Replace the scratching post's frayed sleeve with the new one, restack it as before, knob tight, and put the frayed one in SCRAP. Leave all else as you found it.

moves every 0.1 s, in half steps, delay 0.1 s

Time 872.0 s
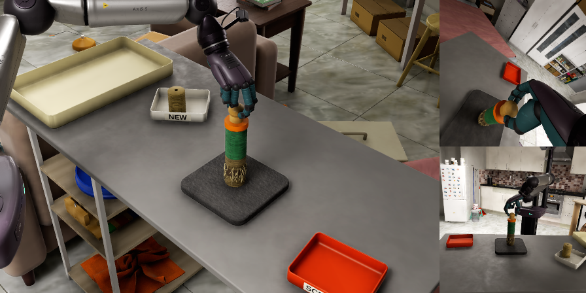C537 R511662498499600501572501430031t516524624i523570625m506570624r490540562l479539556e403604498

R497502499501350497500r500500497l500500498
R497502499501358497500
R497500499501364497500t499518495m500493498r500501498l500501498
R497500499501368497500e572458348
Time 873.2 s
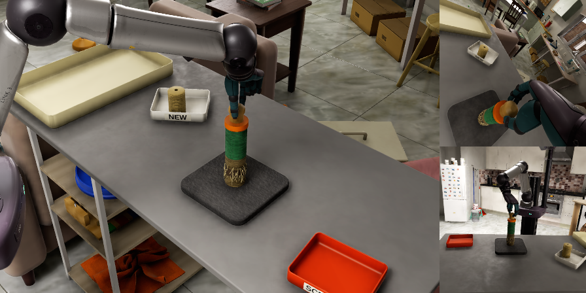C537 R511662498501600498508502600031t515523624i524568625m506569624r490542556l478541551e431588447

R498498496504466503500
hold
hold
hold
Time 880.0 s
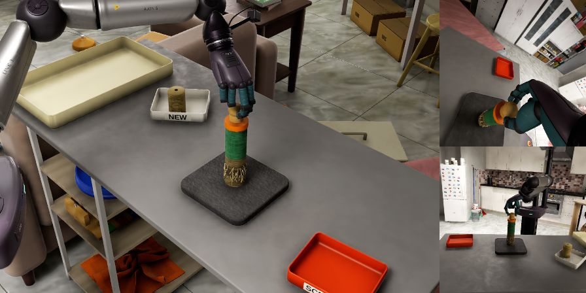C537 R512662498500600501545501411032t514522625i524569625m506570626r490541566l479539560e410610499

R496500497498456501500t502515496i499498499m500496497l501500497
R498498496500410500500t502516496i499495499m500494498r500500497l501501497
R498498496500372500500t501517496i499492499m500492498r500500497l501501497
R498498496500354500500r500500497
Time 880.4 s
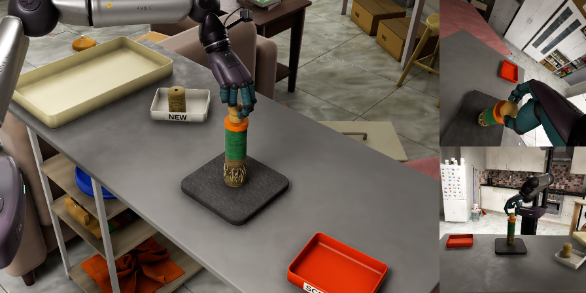C537 R511662498499600501565501424031t516524624i523570625m506570624r490541563l479539557e406607499

R498500496500350500500r500500497l500500498
R497502499501350497500t499518496r500500497l500500498
R497500499501356497500l500500498e539406335
R497500499503364496500r500501497l500501498
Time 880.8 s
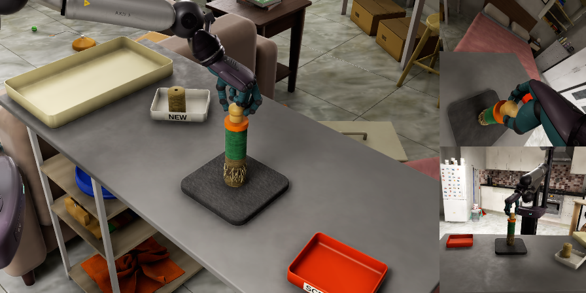C537 R511662498498600500600502492031t517524624i523570625m506569624r490541559l479540554e401588482

R497500499501368497500
R497498499503370496500
R499498498504368498500t498517496r500501499l500501499
R499498498504362498500e600528414
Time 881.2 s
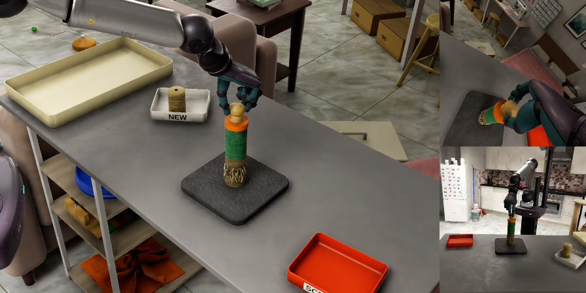C537 R511662498499600498582502557031t516524624i523570625m506570624r490541557l478541552e410579459

R499498498504352500500
R499498498505346502500r499501499
R499498498505344502500
R501498497505378502500
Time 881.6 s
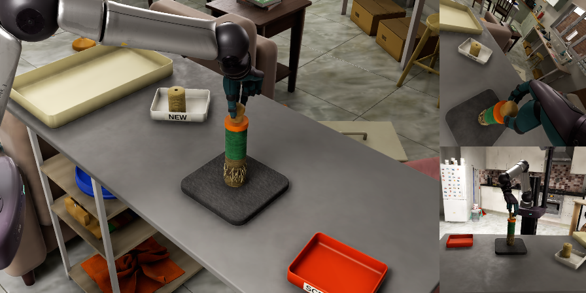C537 R511662498500600498520502598031t515523624i523569625m506570624r490543556l478542551e425584447

R500498496505422502500
hold
hold
hold
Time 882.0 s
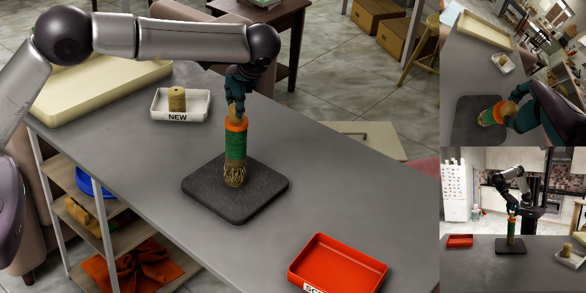C537 R511662498501600500477501597031t516524624i523569625m506570624r490543556l478542551e438594445

hold
R500500500501508502500t499515496i500494499m500495499
R498498501501522502500t499506499i500498500m500498500
R498498501500560500500t500499500i500501500m500501500
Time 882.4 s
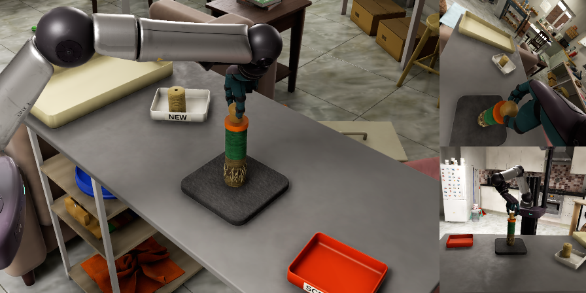C537 R511662497500600500477500597031t515524624i524570625m506570625r490543556l478542551e439595445

R498500501500600500500t500497500i499503500m500502500e416430511
R497500499500634500500t501496500i499505500m500505500
R496500497500648500500t501495500i500506500m500505500r500500503l501498502
R497498495502650499500t501496500m500504500r500499504l500499503
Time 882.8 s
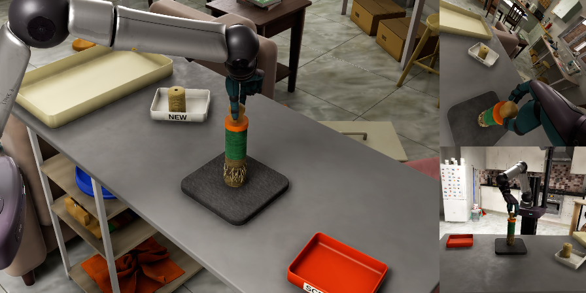C537 R511662498499600499526501597040t515519625i523574625m506574625r490543556l478542551e429587446

R499498494501644497500r501497505l501498506
R500496496501636497500t500499500r500498505
R501494497501632497500t500501500m500501500r500500504l500500503
R501494497501630497500r500501503l500500502e417528644
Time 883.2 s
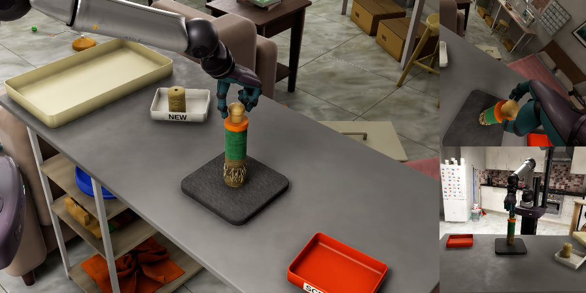C537 R511663498498600499585502553046t515516624i523577625m506576625r490540562l479539557e413579455

R502492499500634496500r500500502l500500502
R501492497498638496500r500500502
R502488499497646495500
R499488498496652496500r500500501
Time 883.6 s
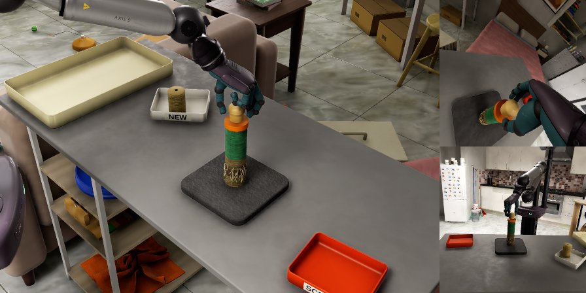C537 R511663497497600501599503487045t515517624i523577625m506577625r490541565l478539559e402585477

R499490498496656496500
R497492499496654497500t500505500i500496500m500496500
R496496500496616497500t500512500i500488500m500488500
R495498498496568500500t499508500i500492500m500492500
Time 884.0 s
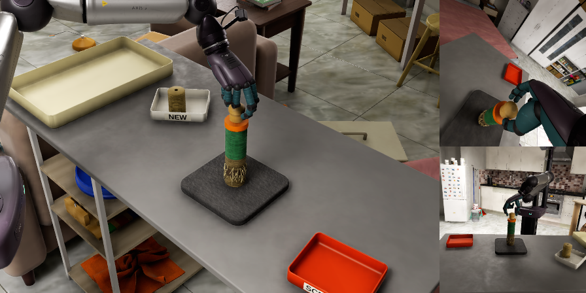C537 R512662498500600502560502420040t516519625i523575625m506575625r490541566l478539559e405603497

R495500498496526500500t500504499i500500499m500500499
R496500497498500501500t502510497i500500499m500499498r500500497l501500498
R498500496500456500500t502517495i499495498m499495497
R498498496500410500500r500500497l501500497
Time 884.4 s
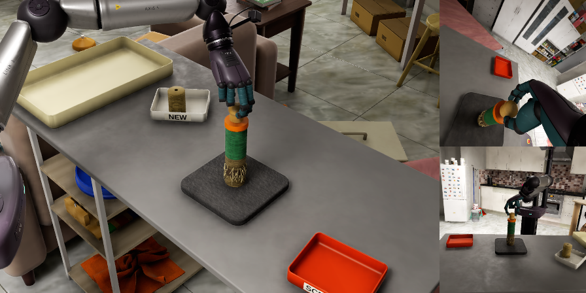C537 R511662498500600500546500411032t515524624i524571625m506571624r490541564l479539558e410610499

R498498496500372500500t501517496i499491498m500492498r500500497
R498498496500352500500l501500498e444378410
R498500496500348500500r500500497l500500498
R496500497501350497500i499493499m500494499l500500498
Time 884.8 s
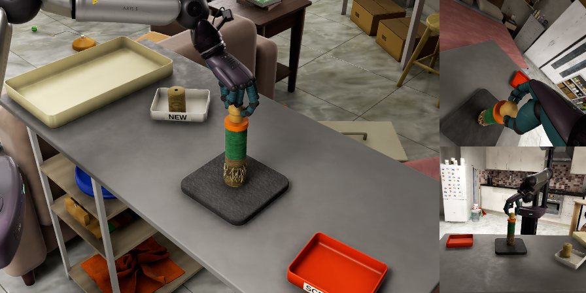C537 R511662498498600501589502454031t516524624i523569624m506570624r490540561l479539556e401597493

R497500499501356497500r500501497l500500498
R497500499503364496500
R497498499501368497500t499517496r500501498l500501498
R497498499503368496500
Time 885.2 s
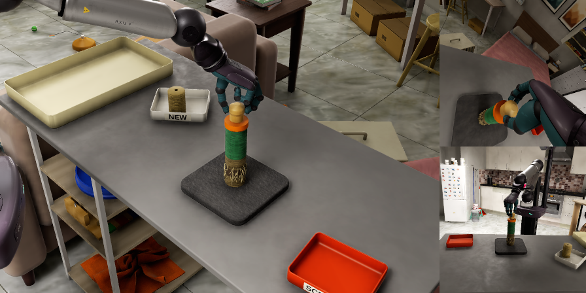C537 R511662498498600500596502527031t516524624i523570625m506570624r490541558l479540553e405581469

R497498499503366496500r499501498e587508392
R499498498504360498500
R499498498504352500500t499517496r500501499l500501499
R499498498505346502500
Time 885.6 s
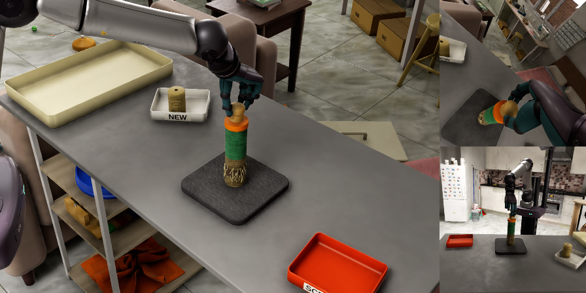C537 R511662498500600498557502582031t516524624i523570625m506570624r490542556l478541552e417580451

R499498498505344502500
R498498496505378502500
R498498496505422502500
R498498496
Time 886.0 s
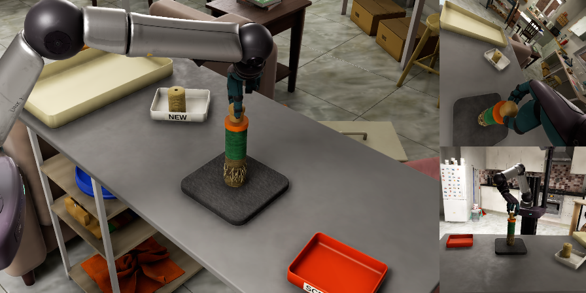C537 R511662498500600499486501599031t516523624i523569625m506569624r490542556l478541551e435591445

hold
hold
hold
R499500498500508500500t499515496i500494498m500495498
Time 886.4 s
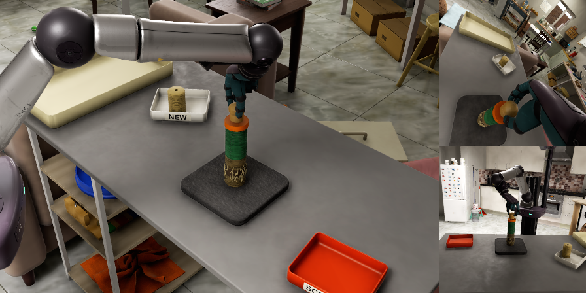C537 R511661498500600500476500597031t515524624i523569625m506569625r490542556l478541551e439595445

R499500498500522500500t499506499i500498500m500498500
R498500501500560500500t500499500i500501500m500501500
R498500501500600500500t500497500i499503500m500502500e416430511
R498500501500632500500t501496500i499505500m500504500
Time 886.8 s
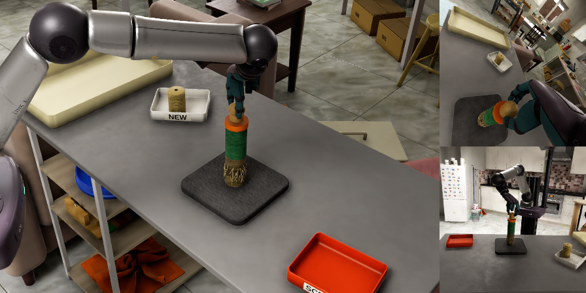C537 R511662498500600500492500600034t514522624i524570625m506570625r490542556l478541551e437593445

R497498499500648500500t501495500i500506500m500506500r500500503l500499501
R498496496501646497500t501496500r500499504l501498505
R499496494501640497500r500497504l500499504
R499496494501632497500t500499500r500498505l500499503
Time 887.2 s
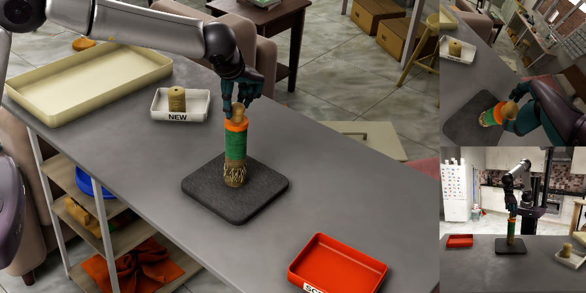C537 R511662498498600499561502579045t515516624i523576625m506576625r490542559l478540554e420581449

R500496496501628497500t500501500r500499505l500500502
R499496498498628496500e418524641
R502494499498632496500l501500502
R500492500498638496500r500500502
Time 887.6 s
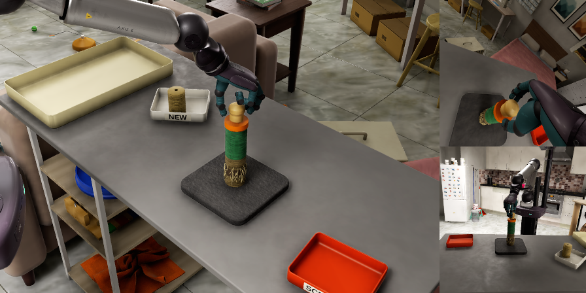C537 R511663497497600500597502524045t515517624i523577625m506577625r490540565l478540557e407580463

R500488500497644495500l500500502
R499486498496652496500
R499488498496656496500
R497492499495656498500t500504500i500497500m500497500
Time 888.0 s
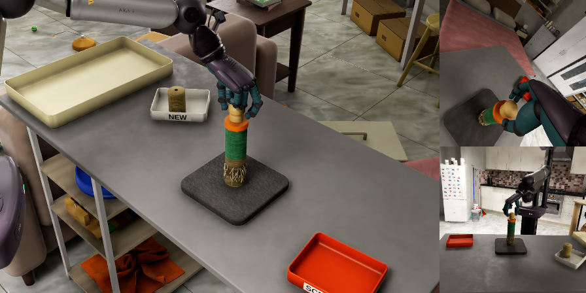C537 R512662497498600502587502451045t515517624i523577625m506577625r490540566l478540559e401592488

R496498500495620498500t500512500i500489500m500489500
R495500498496572500500i500489500
R495500498497528499500t500503499i500501500m500501500r500500499
R496500497498502501500t502509497i500501499m500500498r500500497l501500498e501512506
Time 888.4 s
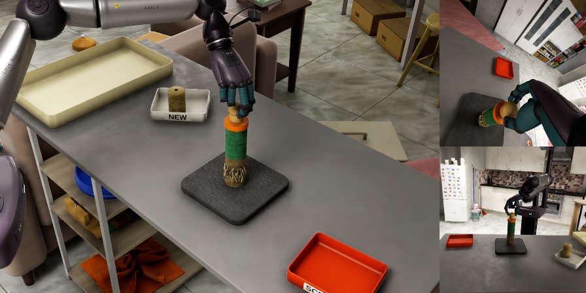C537 R512661498500600501545500411032t514522625i524569626m506570626r490540566l478540559e410608498

R496500497498460501500t502516495i499497498m500496497e466478499
R498498496500414500500t501516496i499494499m500494498r500500497l501500497
R498498496500376500500t501516497i499492499m500492499r500500497
R498498496500354500500r500500497l500500498
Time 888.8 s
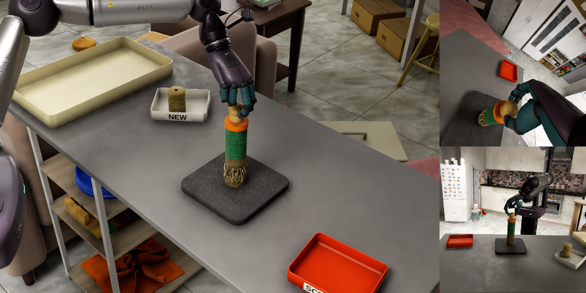C537 R511662498499600501564501423031t515524624i523570625m506571624r490540563l479540556e407606498

R498500496500348500500t501517496r500500497l500500498
R497502499502350499500m500494498r500500497l500501498
R497502499501356497500t499518495m500495498l500501498
R497500499503362496500r500501498l500501498
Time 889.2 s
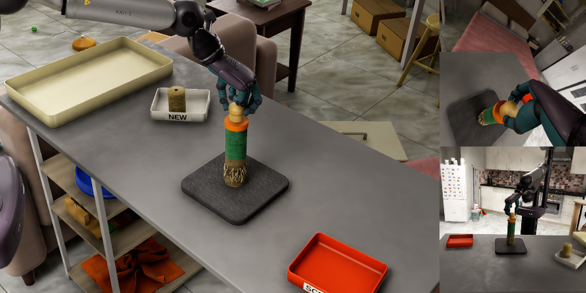C537 R511662498498600500600502499031t517524624i523569625m506569624r491540559l479541553e403584476

R497500499503366496500e567458348
R497498499503368496500
R499498498503368496500r499501499l500501499
R499498498504362498500
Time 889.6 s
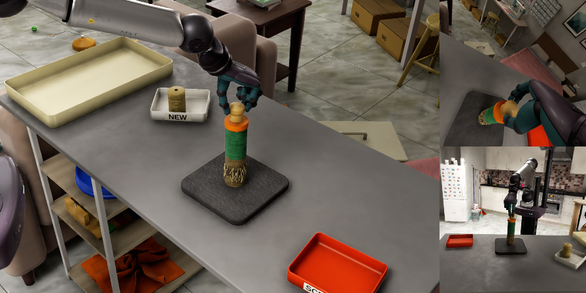C537 R511662498499600499583502556031t516524624i523570625m506570624r491541558l479541552e410579459

R499498498504354500500
R500498500505346502500t499517496r500501499l500500499
R499498498505342502500
R499496498505368502500
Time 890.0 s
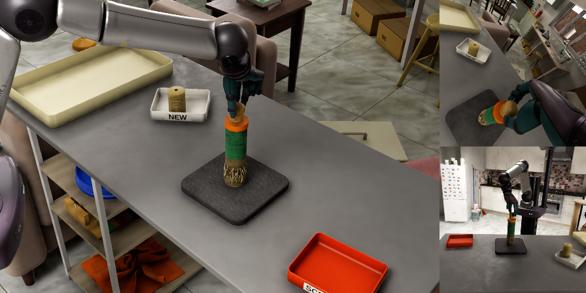C537 R511661498500600498512502599031t516523624i523569625m506569624r490542556l478542551e430587445

R498492496505408502500
R498492496505450502500
R499492498503476501500
hold
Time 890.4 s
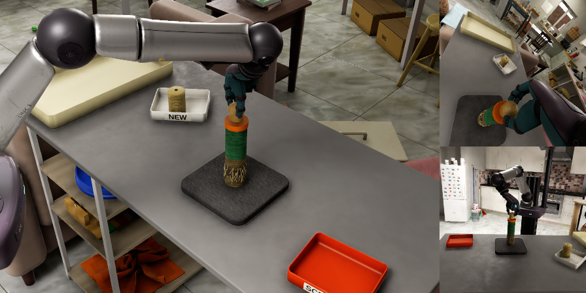C537 R511661498500600500474500596031t516524624i523569625m506570624r490542556l478542551e439595444

hold
hold
hold
R497496499501508502500t499511497i500496499m500496499r500501500e495496507
R498500501501522502500t500503500i500499500m500499500r500501500
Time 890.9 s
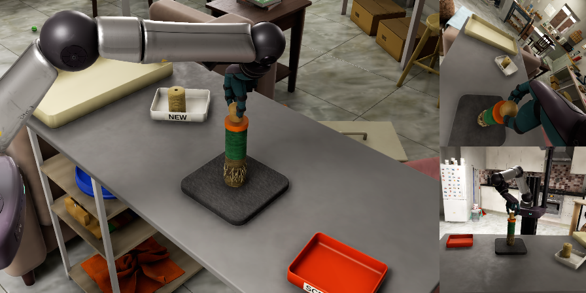C537 R511661497501600500471500596031t516524624i523570625m506570625r490542556l478542551e440596444

R498500501501556502500t500498500i500502500m500502500r500499500
R498500501500590500500t500497500i500504500m500504500r500499500
R497500499500618500500t500495500i500506500m500506500r500499501l500500501
R496500497500632500500t501495500i500505500r500499504l500499504
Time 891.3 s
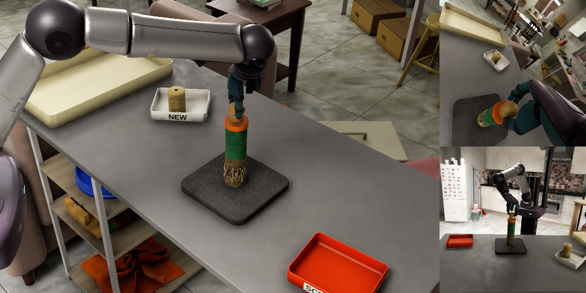C537 R512661498500600500500500600038t515520624i524573625m506573625r490542556l478542551e435591445

R498498496500640500500l500499503
R498498496501640497500t500498500r500499507l501498505
R500498496501636497500t499500500l500500503
R498496496501632497500r500500504l500500503e406488603
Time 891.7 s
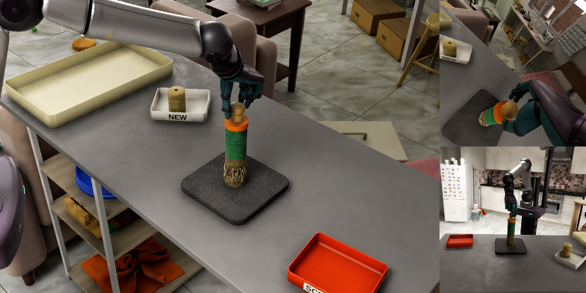C537 R511662498499600499565502576046t516516624i524577625m506576625r490540563l478540556e419581449

R501496497501628497500r500500502l500500502
R501494497501628497500l501499503
R502492499498630496500l501499502
R501490497498634496500
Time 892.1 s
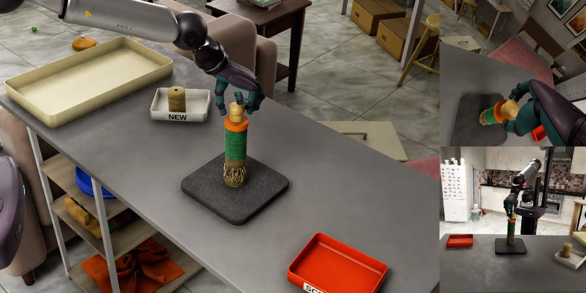C537 R511663498498600501598502519045t515516624i524577625m506576625r490540566l479540559e406580465

R500488500497638495500
R499490498496640496500
R499492498496642496500
R497494499496642497500
